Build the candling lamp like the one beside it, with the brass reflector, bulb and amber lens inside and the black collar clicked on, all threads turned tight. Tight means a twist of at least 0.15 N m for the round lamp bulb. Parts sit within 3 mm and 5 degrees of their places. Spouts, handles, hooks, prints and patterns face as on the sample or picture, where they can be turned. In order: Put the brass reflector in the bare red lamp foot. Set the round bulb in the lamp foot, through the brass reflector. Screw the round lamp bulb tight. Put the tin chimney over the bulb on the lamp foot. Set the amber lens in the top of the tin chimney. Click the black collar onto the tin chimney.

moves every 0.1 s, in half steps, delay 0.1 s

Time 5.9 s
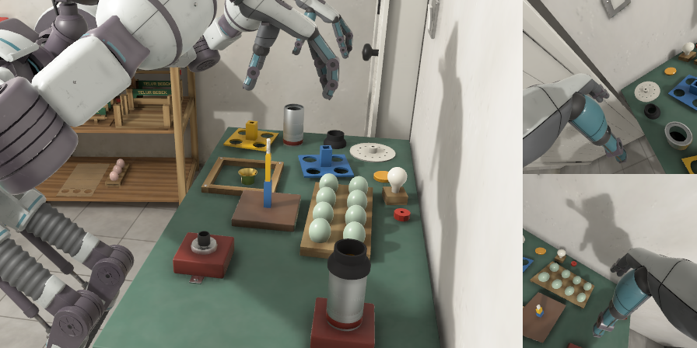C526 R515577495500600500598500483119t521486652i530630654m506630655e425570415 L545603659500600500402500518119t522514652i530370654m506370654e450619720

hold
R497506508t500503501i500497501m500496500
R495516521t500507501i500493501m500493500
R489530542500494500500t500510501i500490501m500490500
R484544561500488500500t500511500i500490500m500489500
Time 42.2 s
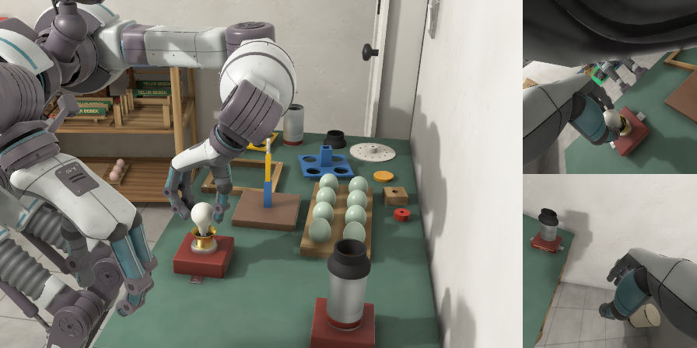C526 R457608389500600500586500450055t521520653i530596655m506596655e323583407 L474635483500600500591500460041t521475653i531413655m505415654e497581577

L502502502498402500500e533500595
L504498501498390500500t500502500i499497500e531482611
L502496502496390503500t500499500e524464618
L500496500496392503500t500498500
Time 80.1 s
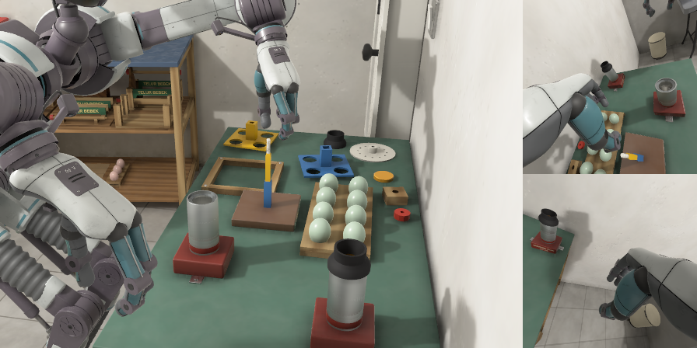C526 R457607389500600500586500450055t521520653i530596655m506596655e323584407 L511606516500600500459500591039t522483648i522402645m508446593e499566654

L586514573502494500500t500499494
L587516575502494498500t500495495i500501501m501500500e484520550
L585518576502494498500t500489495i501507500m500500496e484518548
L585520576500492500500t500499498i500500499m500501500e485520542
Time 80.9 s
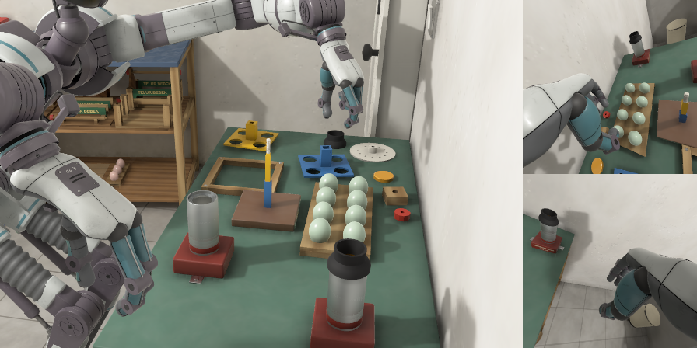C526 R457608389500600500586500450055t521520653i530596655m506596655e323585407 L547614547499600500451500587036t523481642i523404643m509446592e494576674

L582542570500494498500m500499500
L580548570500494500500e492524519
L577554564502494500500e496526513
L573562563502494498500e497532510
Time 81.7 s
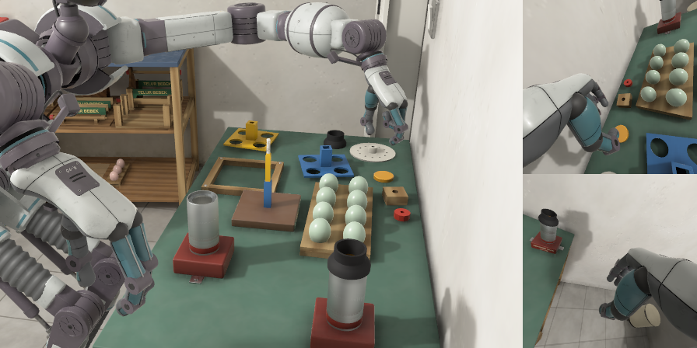C526 R457607389500600500586500450055t521520653i530596655m506596655e323584407 L578637573500600500444500583037t523481641i523403643m509445593e491589681

L515572510500498498500
L505552505
L500528500
L500512500
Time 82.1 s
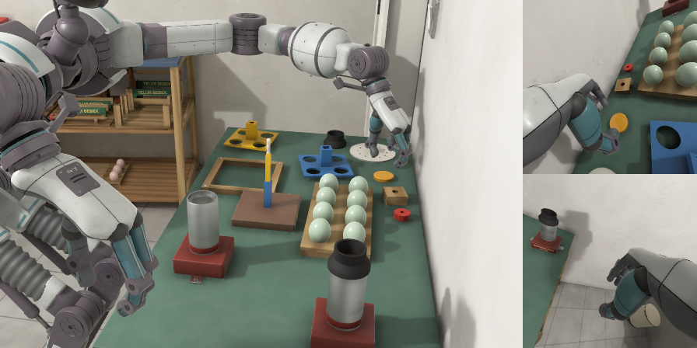C526 R457608389500600500586500450055t521520653i530596655m506596655e323585407 L582652576500600500443500582037t523481641i523403643m509445593e491597681

hold
L500502500
hold
hold
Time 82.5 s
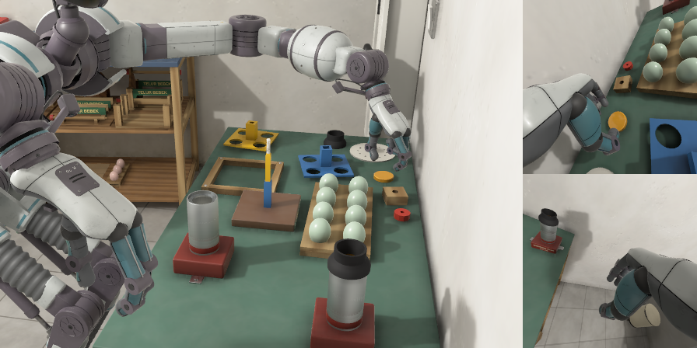C526 R457608389500600500586500450055t521520653i530596655m506596655e323585407 L582654576500600500443500582037t523481641i523403643m509445593e491598681

hold
L500512498
L502526498
L500538498
L500538500
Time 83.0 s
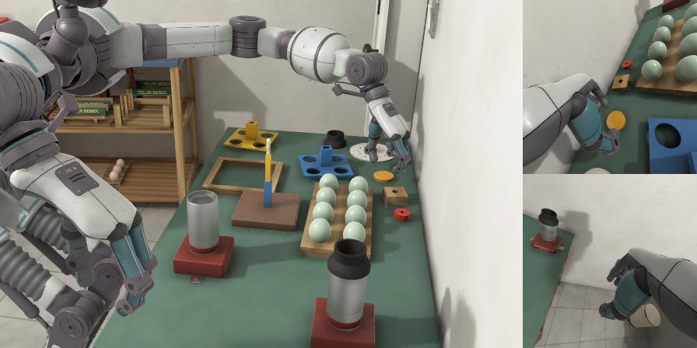C526 R457607389500600500586500450055t521520653i530596655m506596655e323585407 L582657576500600500443500582037t523481641i523403643m509445593e491599681

L500532500e500508498
L500520500
L500508500
hold
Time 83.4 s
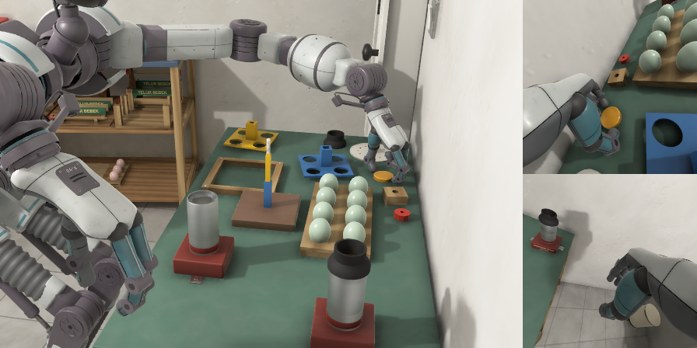C526 R457607389500600500586500450055t521520653i530596655m506596655e323584407 L582663576500600500443500582037t523481641i523403643m509445593e491601680

hold
hold
Lt501497494i501503494
Lt501495492i501505492
Li501505494
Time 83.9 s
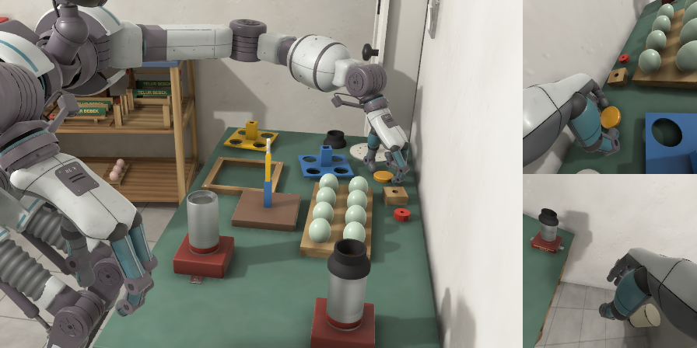C526 R457608389500600500586500450055t521520653i530596655m506596655e323584407 L582663576500600500443500582035t523480640i523404641m509445593e491601680

Lt501496497i501505497
Li501504499
Lt500497500i500505500
Lt500502501i500501500
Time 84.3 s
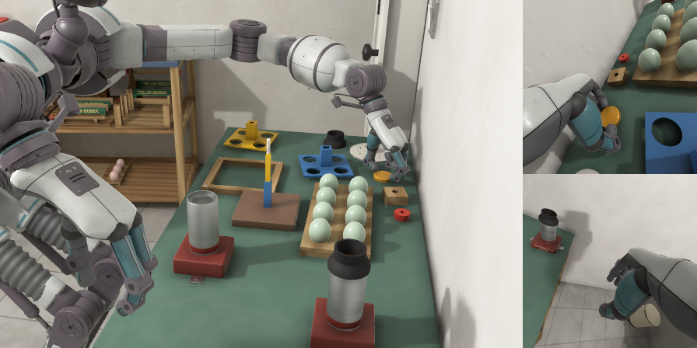C526 R457608389500600500586500450055t521520653i530596655m506596655e323584407 L582664576500600500443500582027t524475633i525410635m509445593e491601680

Lt500500501i500502499
Lt500498500i500503498m500500497
Lt500493498i501507499m500501496
Lm500500496
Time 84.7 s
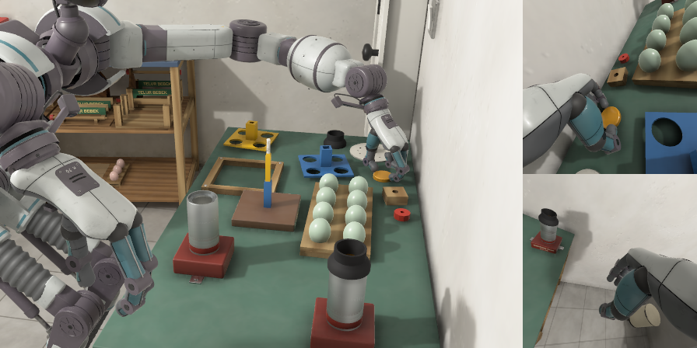C526 R457608389500600500586500450055t521520653i530596655m506596655e323584407 L582664576500600500443500582027t524475634i525412635m509445592e491601680

Lm500500496
Li501507498m500500496
Lm500500496
Lm500500496
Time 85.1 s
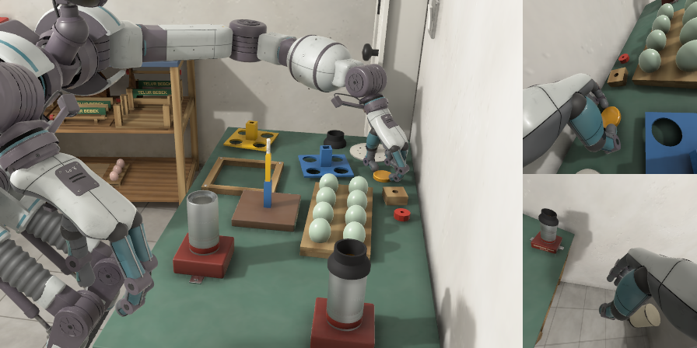C526 R457607389500600500586500450055t521520653i530596655m506596655e323584407 L582663576500600500443500582026t524475634i525411636m509445587e491601680

hold
Lm500500496
hold
hold
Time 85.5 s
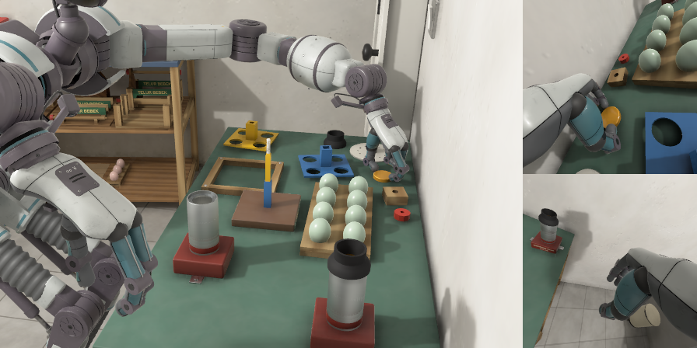C526 R457608389500600500586500450055t521520653i530596655m506596655e323584407 L582663576500600500443500582026t524475634i525411636m509445582e491601680

L502496500m500499498
L502492500
L500486500
L498482498
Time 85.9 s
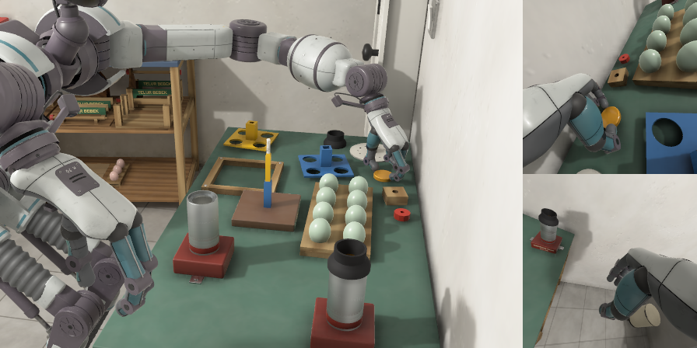C526 R457608389500600500586500450055t521520653i530596655m506596655e323584407 L582663576500600500443500582026t524475634i525411636m509445579e491601680

L497464494
L494446489
L484426472500502500500e507464491
L472418453e510456485
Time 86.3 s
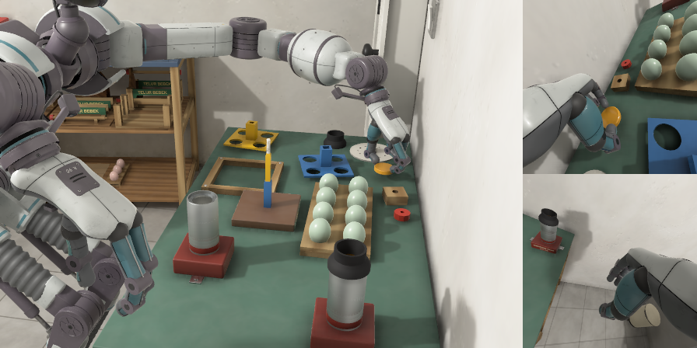C526 R457608389500600500586500450055t521520653i530596655m506596655e323584407 L582658575500600500443500582026t524475634i525411636m509444578e491599680

L459418435500504500500e513458478
L452430426500506502500e516464470
L445442419500506502500e516468468
L442448413500506500500e516472466
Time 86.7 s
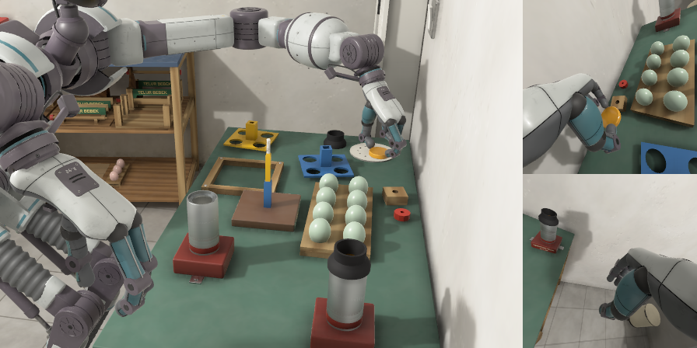C526 R457608389500600500586500450055t521520653i530596655m506596655e323584407 L574640563500600500445500584026t524475634i525411636m509444578e494590676

L436458414500506500500e517476461
L432462412500508500500e515476462
L430466414500508500500e515476460
L428472415500506502500e515478458
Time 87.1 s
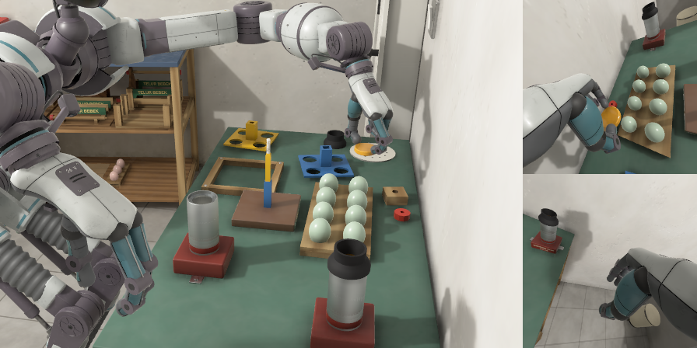C526 R457607389500600500586500450055t521520653i530596655m506596655e323584407 L561631545500600500449500586026t524475634i525411636m509444578e497585669

L424474415498506502500e514476456
L423476417498506500500
L419480420500508500500
L417482422500508500500
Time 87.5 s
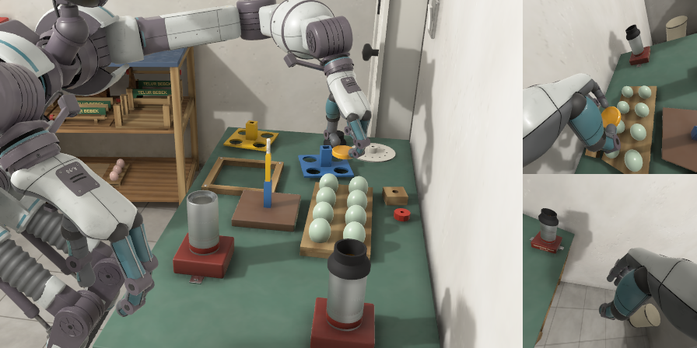C526 R457608389500600500586500450055t521520653i530596655m506596655e323584407 L546625528500600500453500588026t524475634i525411636m509444578e500580660

L413484425500506500500e512480450
L412484427498506500500e510478450
L408486429498506500500e509478446
L409488433500506500500e507478449
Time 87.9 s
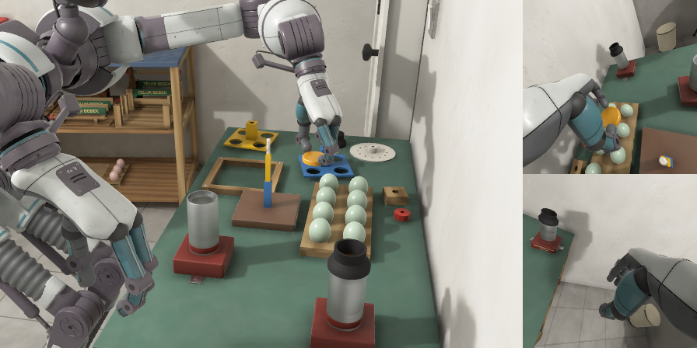C526 R457608389500600500586500450055t521520653i530596655m506596655e323584407 L530622514500600500456500590026t524475634i525411636m509444578e502576649

L405490436500508502500e507478443
L403488438498508502500
L400494443500506502500
L400492445500506500500
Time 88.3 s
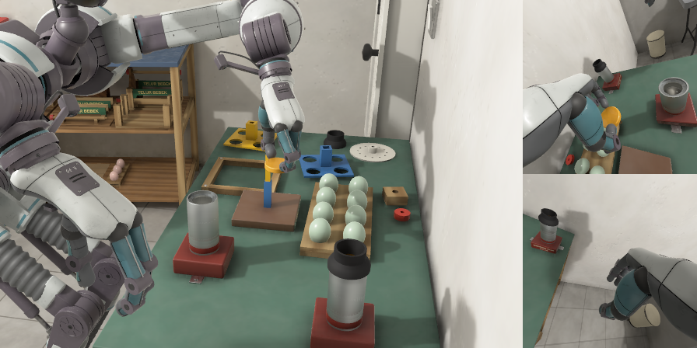C526 R457607389500600500586500450055t521520653i530596655m506596655e323584407 L511620500500600500461500592026t524475634i525411636m509444578e504572638

L396494447500506500500e500476437
L397498451498506500500e498478440
L406504458e497480444
L419514468e497492450
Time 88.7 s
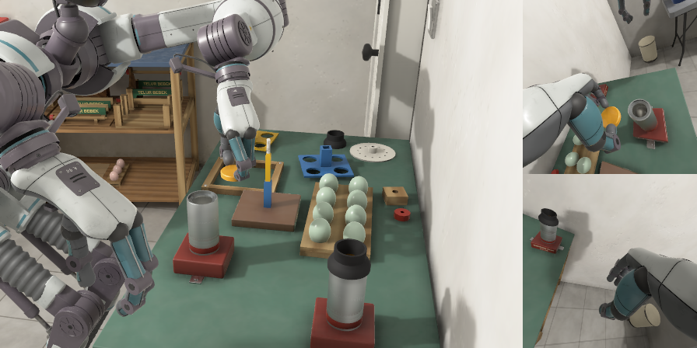C526 R457607389500600500586500450055t521520653i530596655m506596655e323584407 L487619488500600500465500594026t524475634i525411636m509444578e504567625

Re498498500 L449516480e498500466
L472518490e502508484
L492514497e501508490
hold
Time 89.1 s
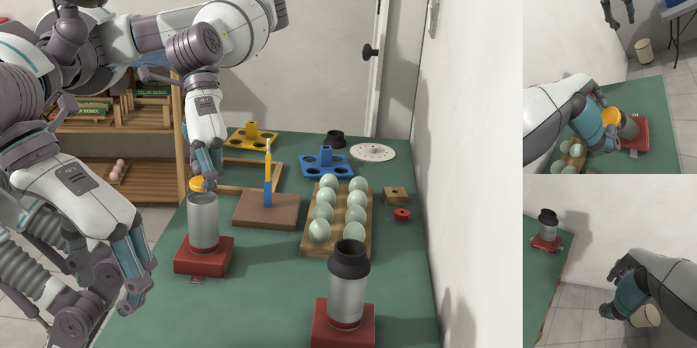C526 R457607389500600500586500450055t521520653i530596655m506596655e323584407 L476621483500600500466500594026t524475634i525411636m509444578e504566618

L502502500
L500502500
hold
hold
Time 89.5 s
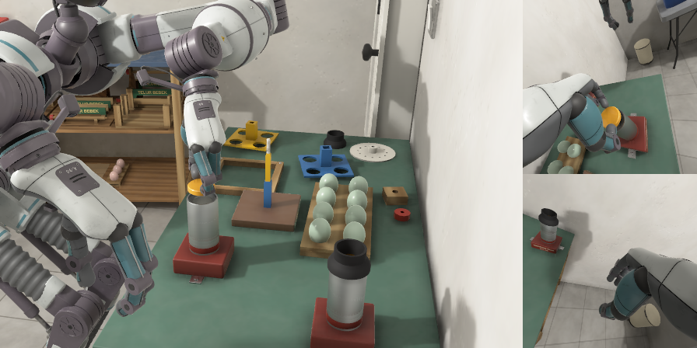C526 R457608389500600500586500450055t521520653i530596655m506596655e323584407 L475623483500600500466500594026t524475634i525411636m509444578e504568618

hold
L500508500
L500516500
L500520500
L500518500
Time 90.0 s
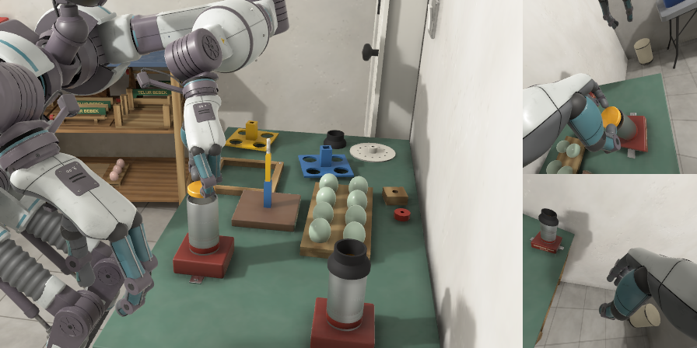C526 R457608389500600500586500450055t521520653i530596655m506596655e323584407 L475625483500600500466500594026t524475634i525411636m509444578e504569618

L500514500
L500512500
hold
hold
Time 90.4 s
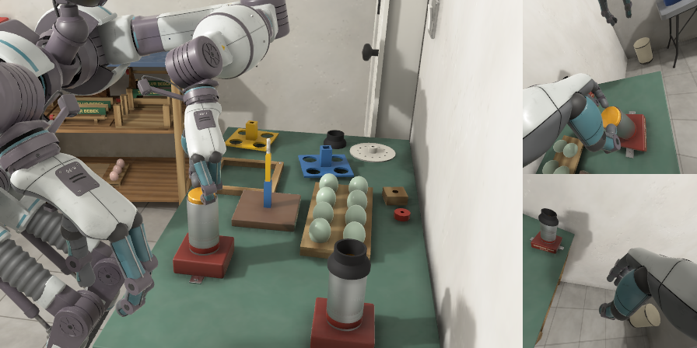C526 R457608389500600500586500450055t521520653i530596655m506596655e323584407 L475628483500600500466500594026t524475634i525411636m509444578e505571617

hold
Lt501497499i501504498
Lt500501500i500501500
Li500499500
hold
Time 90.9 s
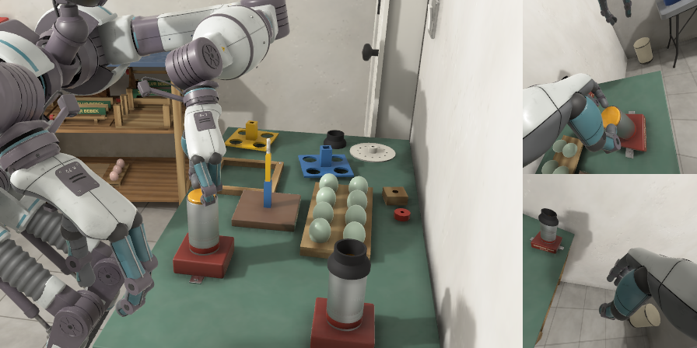C526 R457608389500600500586500450055t521520653i530596655m506596655e323584407 L475628483500600500466500594027t524475634i525411636m509444578e505571617

Lt500501500i500498500
Lt499504503i499495501m500501506
Lt500503502i499495502m500502509
Lt500501501m500501511
Li500499501
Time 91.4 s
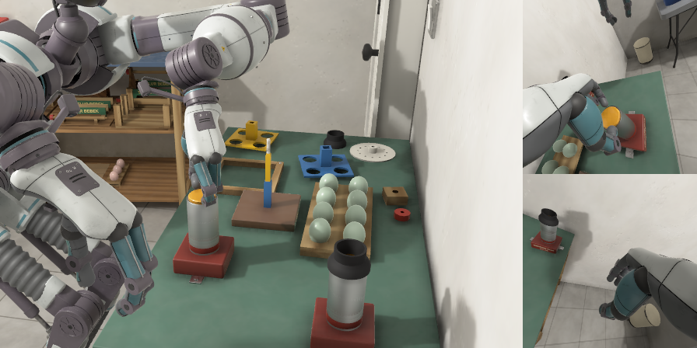C526 R457608389500600500586500450055t521520653i530596655m506596655e323584407 L475628483500600500466500594032t524478636i524407637m509446584e505571617

Lm500499505
hold
Lm500500502
hold
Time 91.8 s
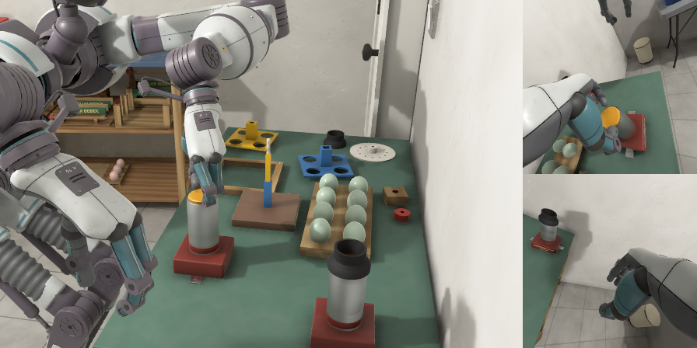C526 R457608389500600500586500450055t521520653i530596655m506596655e323584407 L475628483500600500466500594032t524478636i524406638m509446592e505571617

L500496500
L500486500
L500472500
L500460500
L500460500e494472501
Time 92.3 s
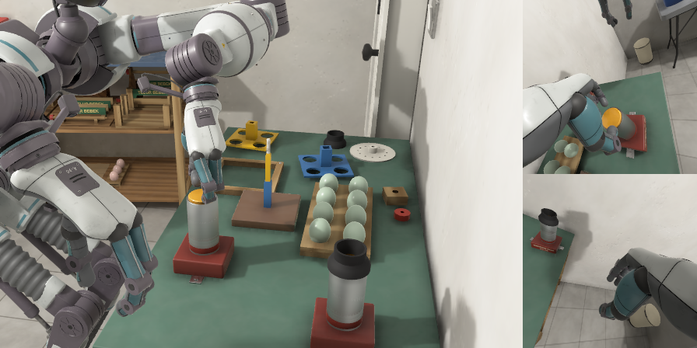C526 R457608389500600500586500450055t521520653i530596655m506596655e323584407 L475626483500600499466500594032t524478636i524406638m509446593e504570618

L500470500
L500480500
hold
hold
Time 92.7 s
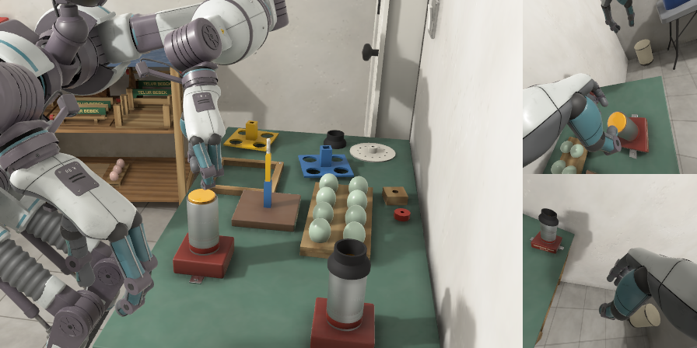C526 R457607389500600500586500450055t521520653i530596655m506596655e323584407 L475619483500600500466500594032t524478636i524406638m509446593e503566618

hold
hold
Lt500502504i500496505m500500505
Lt500512513i500485514m499497525
Lt500524516i503473515m497472550
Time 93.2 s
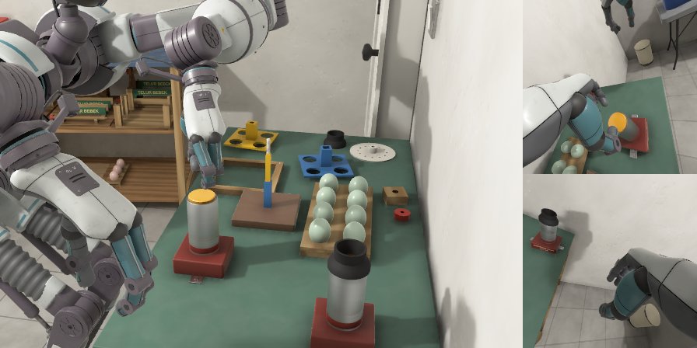C526 R457608389500600500586500450055t521520653i530596655m506596655e323584407 L475619483500600500466500594035t524479639i524402642m509446596e503565618

Lt499530511i505475510m497433553
Lt501522504i505487503m499437533
Lt498510499i503492499m500458510
Lt498504499m500480500
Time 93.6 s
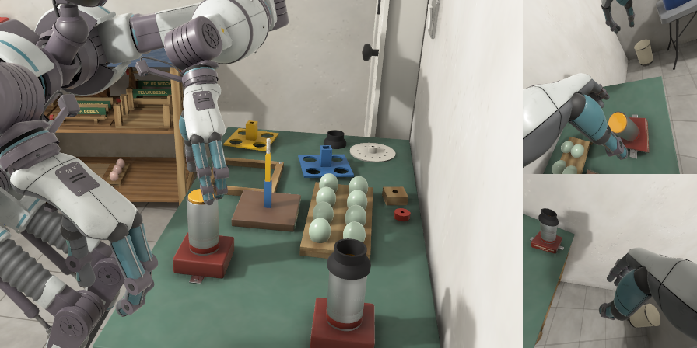C526 R457608389500600500586500450055t521520653i530596655m506596655e323584407 L475619483500600500466500594112t524511653i529374655m506384655e503565618

hold
hold
L502500502t499496501i501499500m500499500
L510500513t499493501i501502500m500504500
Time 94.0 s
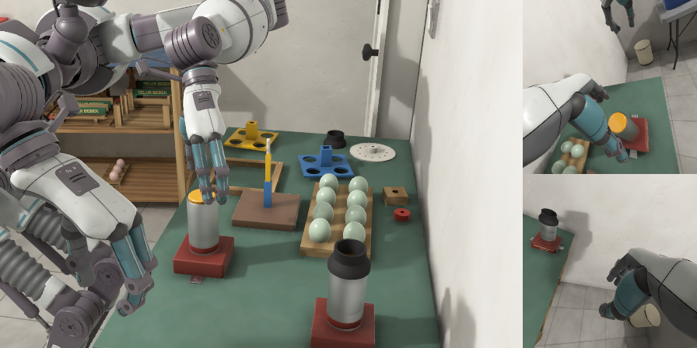C526 R457608389500600500586500450055t521520653i530596655m506596655e323584407 L475619483500600500466500594119t522513652i529373655m505370655e503565618

L518500530t500490501i500506500m500508500
L533500552t500490500i500509500m500510500
L545502569t500489500i500509500m500510500e498506577
L557502583t500489500i500510500m500510500
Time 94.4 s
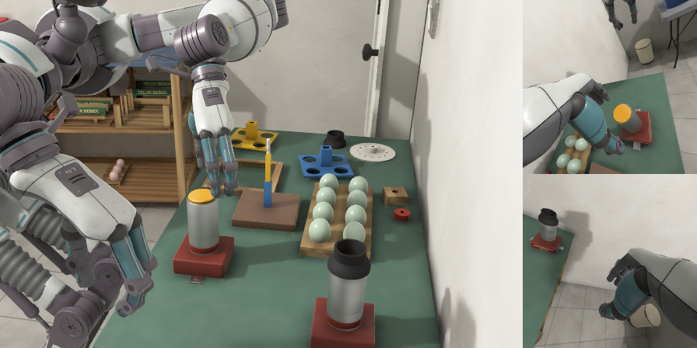C526 R457608389500600500586500450055t521520653i530596655m506596655e323584407 L480619491500600499466501594100t522501653i530382655m506379655e504567624

L560502591502500500500t500489500i500510500m500511500
L563500593t500489500i500511500m500511500e489518602
L563504593t500495500i500510500m500511500e483516601
L563506595t500497500i500504500m500505500e477516604
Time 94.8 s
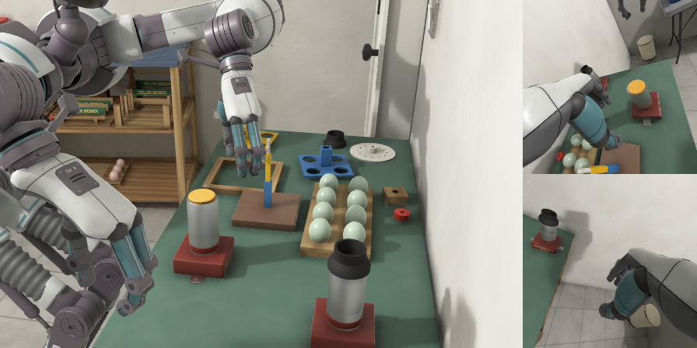C526 R457607389500600500587500450055t521520653i530596655m506596655e323585407 L491619507500600500466500594076t522489653i530393655m506391655e502570645

L563508595t500497500i500504500m500505500
L563504595500500500500m500504500
L563504593t500499500i500502500m500501500e468520591
L561506595t500495500i500504500m500502500
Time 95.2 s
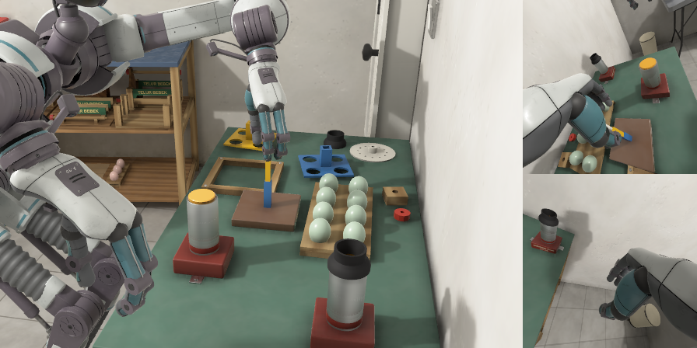C526 R457608389500600500586500450055t521520653i530596655m506596655e323584407 L505620528500600499466501594064t522485653i530400655m506400655e497575665

L561504595t500501500i500501500m500501500
L561508595t500497500i500502500m500503500
L561508595t500501500i500499500m500501500e461518570
L559510595e459514568
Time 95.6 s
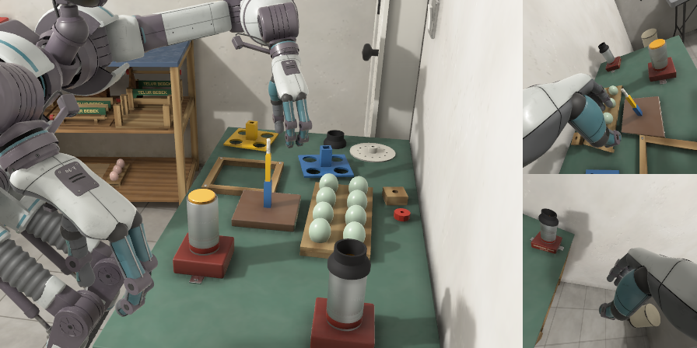C526 R457608389500600500586500450055t521520653i530596655m506596655e323584407 L518622548500600499466501594061t522483653i530402655m506401655e490580683

L557508595m500499500e458514564
L555510596e459516558
L555508598
L552514600
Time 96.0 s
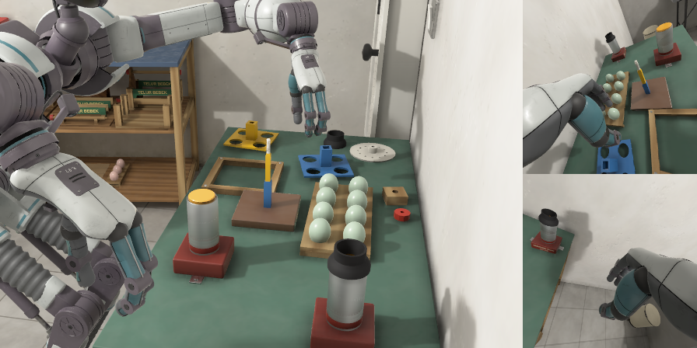C526 R457607389500600500586500450055t521520653i530596655m506596655e323584407 L529623568500600499466501594062t522483653i530401655m506401655e481583696

L552516600
L550516600e461516543
L547518599e463510539
L546520601e463512537
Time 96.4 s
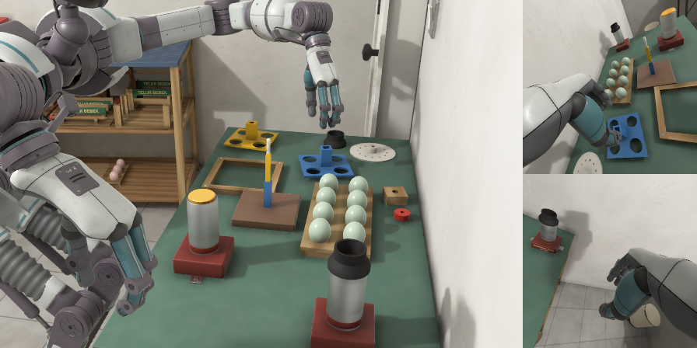C526 R457608389500600500586500450055t521520653i530596655m506596655e323584407 L540627588500600499466501594062t522483653i530401655m506401655e472587706

L544520601e464512533
L540526602e460512535
L537532600e464512531
L533540599500500500500e465516529
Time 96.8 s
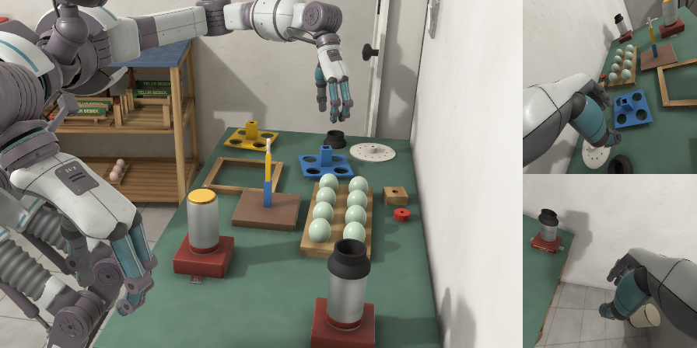C526 R457607389500600500586500450055t521520653i530596655m506596655e323584407 L548630607500600499466501594062t522483653i530401655m506401655e465590713

L531544595e469518524
L525556581e474518520
L518558562
L509550535
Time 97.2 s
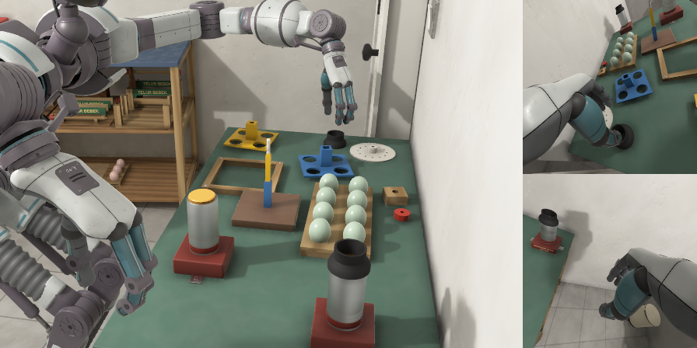C526 R457607389500600500586500450055t521520653i530596655m506596655e323584407 L554639626500600498466502594062t522483653i530401655m506401655e458593718

L504534514
L502518502
L500510500
hold
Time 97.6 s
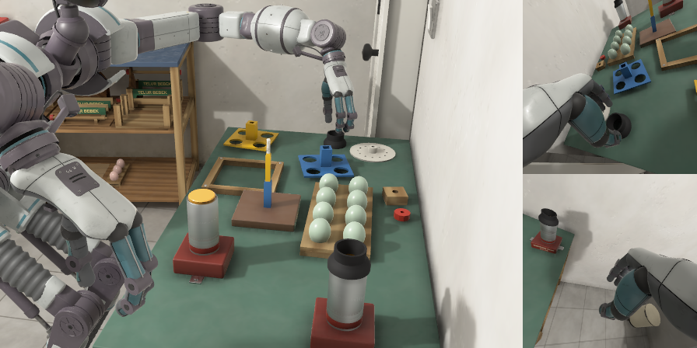C526 R457608389500600500586500450055t521520653i530596655m506596655e323584407 L555648630500600498466502594062t522483653i530401655m506401655e457596719

L500502500
hold
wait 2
L500510498
L499520496
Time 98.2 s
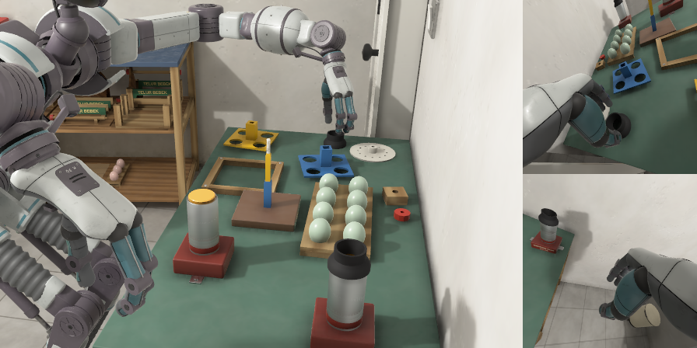C526 R457608389500600500586500450055t521520653i530596655m506596655e323584407 L555648630500600498466502594062t522483653i530401655m506401655e457596719

L499530496
L502532498t500498500i500502500m500502500
L500528498t500495500i500505500m500506500
L500518500i500505500
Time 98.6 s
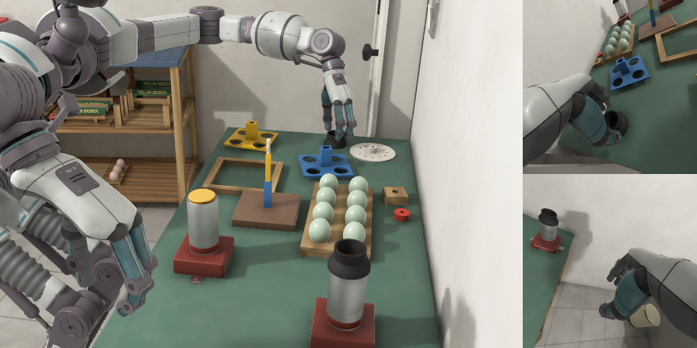C526 R457608389500600500586500450055t521520653i530596655m506596655e323584407 L555653630500600499466501594062t522483653i530402655m506401655e457598719

L500508500t500495500i500506500m500506500
Lt500496500i500506500m500506500
Lt500496500i500506500m500506500
Lt500496500i500506500m500506500
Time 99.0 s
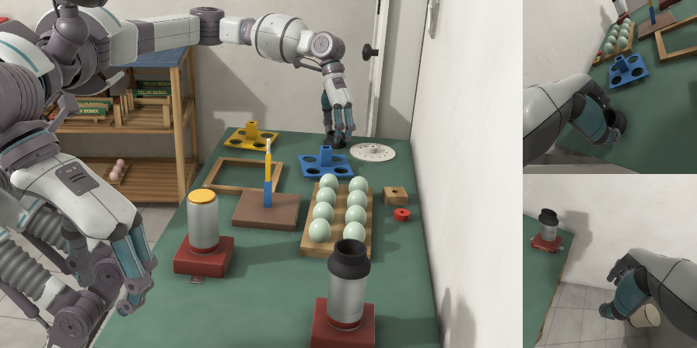C526 R457608389500600500586500450055t521520653i530596655m506596655e323584407 L555656630500600498466502594048t522477653i530409655m506409655e457599719

Lt500501500i500501500m500506500
Lt500492499i500505499m500502499
Lt501482497i500510498m500504498
Lt501474494i500515496m500506497
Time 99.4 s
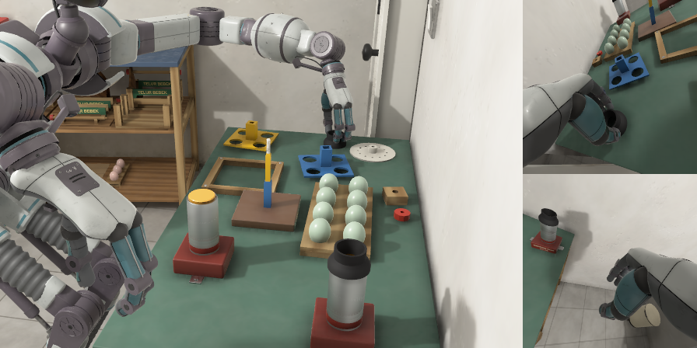C526 R457608389500600500586500450055t521520653i530596655m506596655e323584407 L555656630500600498466502594043t522477653i530413655m506413655e457599719

hold
Lt502476494i499517495m501510497
Li499517496
L500492500
